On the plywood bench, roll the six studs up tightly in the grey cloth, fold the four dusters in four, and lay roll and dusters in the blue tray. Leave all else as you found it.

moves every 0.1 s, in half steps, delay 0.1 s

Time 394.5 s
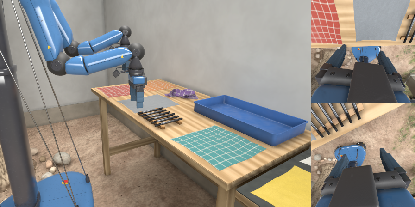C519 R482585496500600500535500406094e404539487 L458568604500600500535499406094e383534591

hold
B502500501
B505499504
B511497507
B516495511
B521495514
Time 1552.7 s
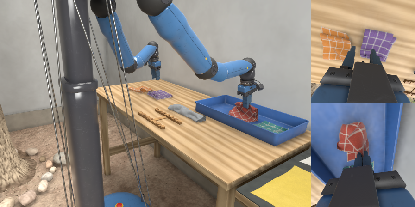C519 R627603539518598511582479553006e554540483 L505592655512598514555505416044e465555578

R513518510501500497500
R512518508503500497500
R512516508503498497500
R511516506
R509516505501500497500
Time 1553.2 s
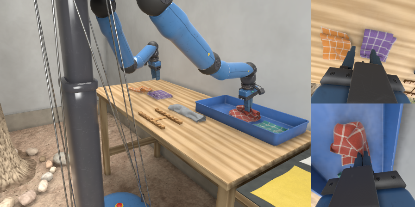C519 R631608542520597513581477553006e557536485 L505592655512598514555505416044e465555578

R509514505503500497500
R509514505503500497500
R509512505
R506512504501500497500
R504508505
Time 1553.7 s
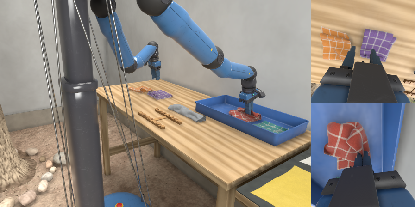C519 R634612543522597515581474553006e561530488 L505592655512598514555505416044e465555578

R501504502501500497500
hold
hold
hold
L502498495
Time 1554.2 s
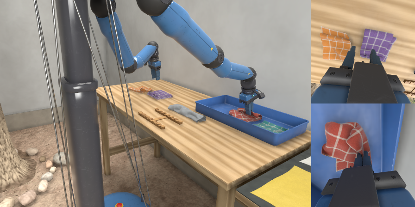C519 R634613544523596515580472552006e561530488 L505592655512598514555505416044e465555578

R500500500500500500508 L507498490
R500498500 L511496484
R500496500502500499515 L513496479
R499496498 L514494477
R499494498501500497504 L516494476
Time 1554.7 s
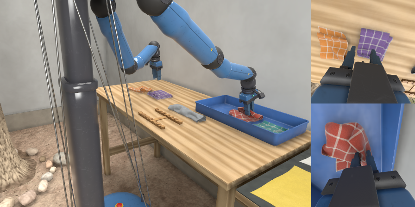C519 R634613544524596516580472552021e561530488 L507591652512598514554505416044e465556576

R500490500 L519494474
R498490501500500500503 L520496471
R500482500 L520496471
R497476497500500500503 L519496470
R494470496 L519496470
